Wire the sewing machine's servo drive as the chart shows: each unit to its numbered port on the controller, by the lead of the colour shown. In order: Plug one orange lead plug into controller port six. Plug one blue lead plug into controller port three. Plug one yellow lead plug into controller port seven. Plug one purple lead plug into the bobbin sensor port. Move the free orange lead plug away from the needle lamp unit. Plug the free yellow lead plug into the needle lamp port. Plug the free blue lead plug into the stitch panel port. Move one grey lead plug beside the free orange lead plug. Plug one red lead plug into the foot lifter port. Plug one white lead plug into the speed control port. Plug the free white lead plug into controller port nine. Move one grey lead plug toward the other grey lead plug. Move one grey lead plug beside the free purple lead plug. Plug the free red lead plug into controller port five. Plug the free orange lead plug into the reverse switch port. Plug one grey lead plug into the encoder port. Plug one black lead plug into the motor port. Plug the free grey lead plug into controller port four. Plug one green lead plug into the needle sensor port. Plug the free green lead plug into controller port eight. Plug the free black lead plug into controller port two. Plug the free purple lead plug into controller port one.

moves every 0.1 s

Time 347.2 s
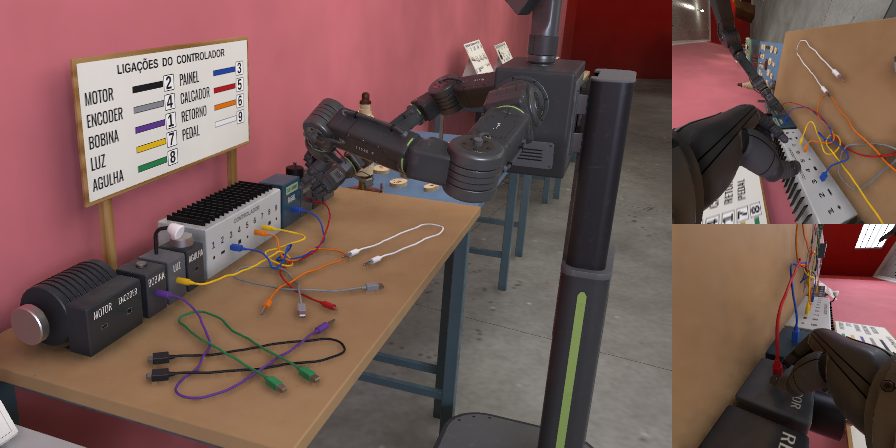C519 R483648736428565522470499405001t515530605i513549606m505537553r491537547l481535543e579577765 L484600610449582526454500411018t512482604i513440606m506463562r492466555l482467550e556573542

R500500502t497525489i505473486
R503500500
R503500500
R503500500
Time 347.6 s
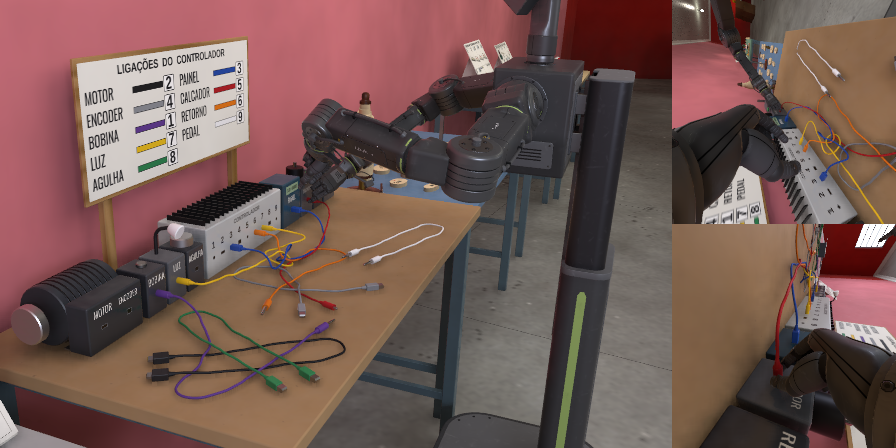C519 R483648736428565522469499405001t513530605i514549606m505537553r491537547l481535543e580577766 L484600610449582526454500411018t512482604i513440606m506463562r492466555l482467550e556573542

hold
hold
hold
hold
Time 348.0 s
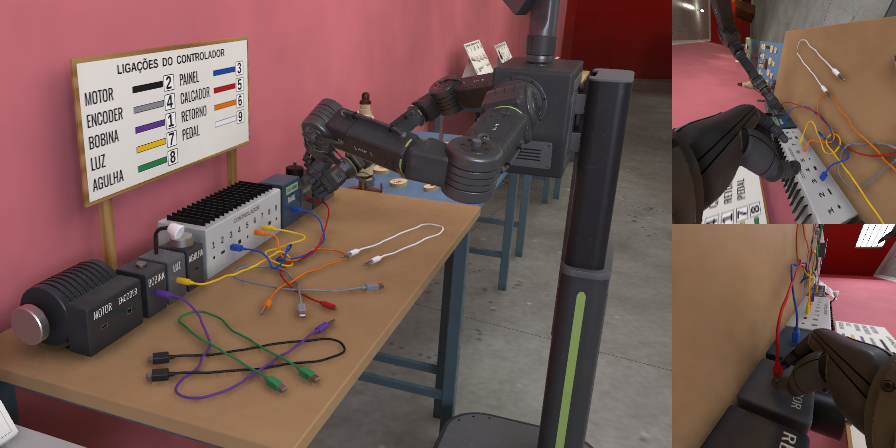C519 R483648736428565522469499405001t512530605i514549606m505537553r491537547l481535543e580578767 L484600610449582526454500411018t512482604i513440606m506463562r492466555l482467550e556574542

hold
hold
Rt500513496i502486495
Rt501500500i500499500
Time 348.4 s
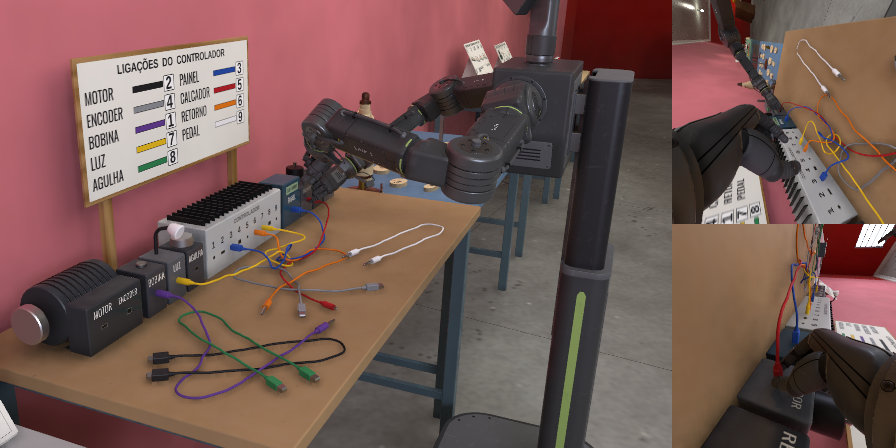C519 R483648736428565522469499405001t512530605i514549606m505537553r491537547l481535543e580578767 L484600610449582526454500411018t512482604i513440606m506463562r492466555l482467550e556574542

Rt500499500i500501500
Rt500499500i500501500
Rt500498499i500502499
Rt500498499i500502499
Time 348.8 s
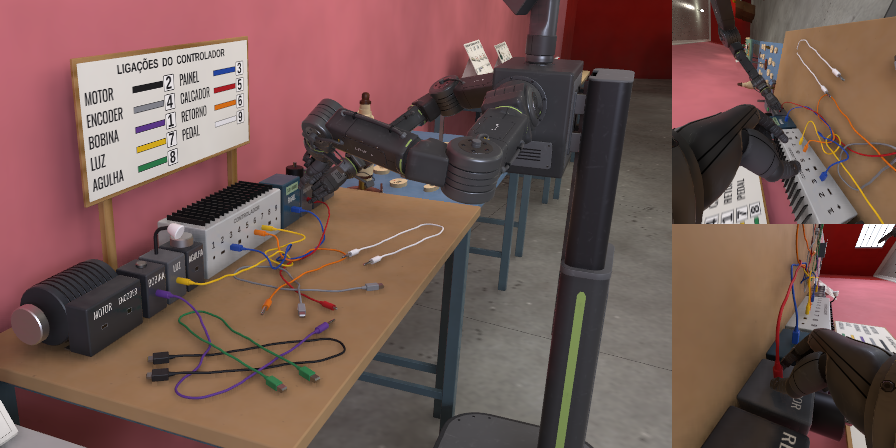C519 R483648736428565522469499405005t512527605i514552606m505537553r491537547l481535543e580578767 L484600610449582526454500411018t512482604i513440606m506463562r492466555l482467550e556574542

Rt500492499i499508499m500499504r500498502l501498502
Rt500491500i499509500r500499503l500499502
Rt500493500i499507500m500500505r500498505l500499504
Rm500500505r500500504
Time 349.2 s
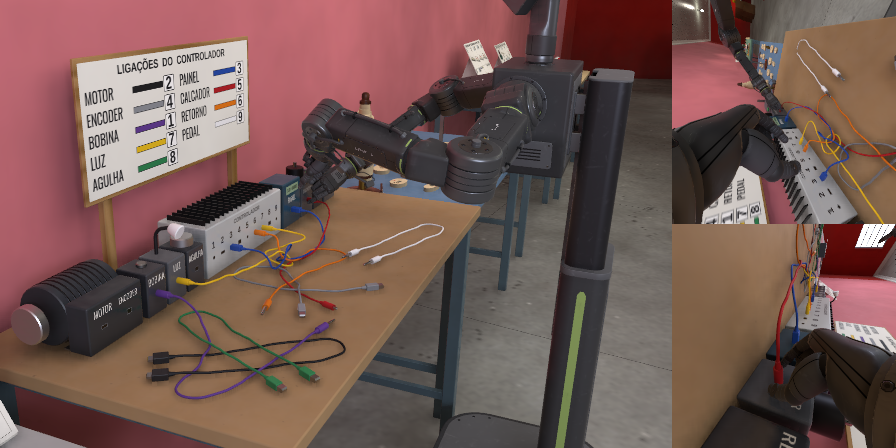C519 R483648736428565522469499405017t512519604i513560605m505537557r491535550l481534545e580577767 L484600610449582526454500411018t512482604i513440606m506463562r492466555l482467550e556574542

Rm500500505r500500502l501498503
Rm500500504r500500502l501499503
R502497500i500499500
R504493499r500500502
